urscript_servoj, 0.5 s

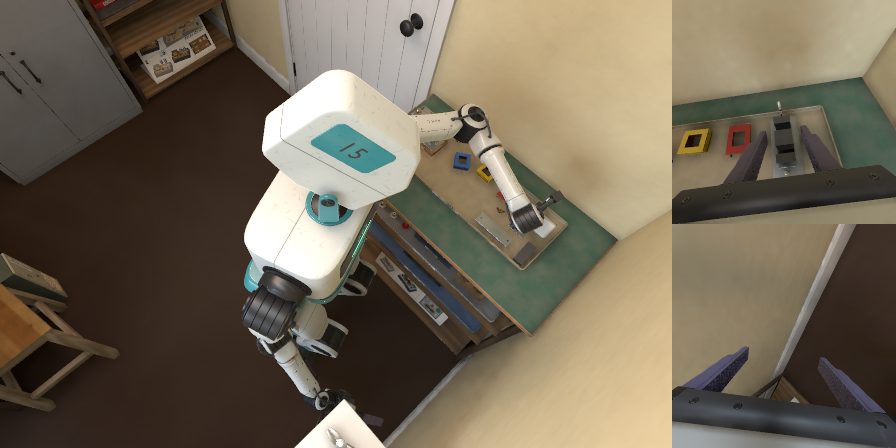R joints -9 0 24 52 -107 27 7, 344 -300 412, 62 14 -77, -78 11 -61, 128. L joints 70 47 -79 91 -141 100 109, 554 420 853, 24 60 -76, 93 -37 0, 61. Torso joints 329. Base. Camera 257 -356 2038, -18 37 -91, 90 44 0
servoj([-0.1650, -0.0071, 0.4251, 0.8993, -1.8653, 0.4688, 0.1226]) # right
rq_move(0) # right
servoj([1.2150, 0.8275, -1.3863, 1.5937, -2.4658, 1.7500, 1.9100]) # left
rq_move(133) # left
set_torso([0.329])
set_base([0.000, 0.000, 0.0000])

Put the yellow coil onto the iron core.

servoj([-0.1653, -0.0073, 0.4250, 0.9003, -1.8658, 0.4686, 0.1234]) # right
servoj([1.2322, 0.8351, -1.3773, 1.6134, -2.4526, 1.7763, 1.9007]) # left
rq_move(122) # left
